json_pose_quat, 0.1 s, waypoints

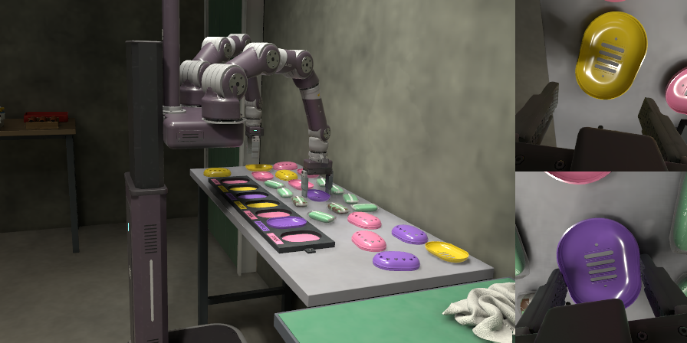R 464 1 22, 0 0 -100, 100 0 0, 84. L 377 479 78, 0 0 -100, -11 -99 0, 94. Base. Camera -327 -1597 520, 32 92 -23, 94 -33 3
{"right": {"position": [0.464, 0.001, 0.022], "rotation": [0.003, 0.707, 0.707, 0.001], "gripper": 0.084}, "left": {"position": [0.377, 0.479, 0.078], "rotation": [0.001, 0.999, -0.054, -0.002], "gripper": 0.094}, "base": [0.000, 0.000, 0.000]}

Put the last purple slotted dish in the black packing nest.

{"right": {"position": [0.464, 0.001, 0.035], "rotation": [0.001, 0.707, 0.707, 0.001], "gripper": 0.081}}
